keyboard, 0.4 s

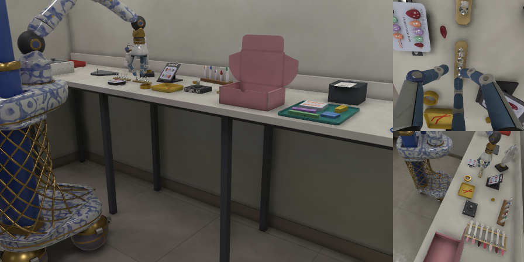R -296 300 1965, 0 100 0, 91 1 42, 21, tips 0 -30 147, 11 6 148, -12 7 148. Base. Camera 1153, 0 30 95, 100 1 0

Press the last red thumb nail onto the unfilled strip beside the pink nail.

> r3
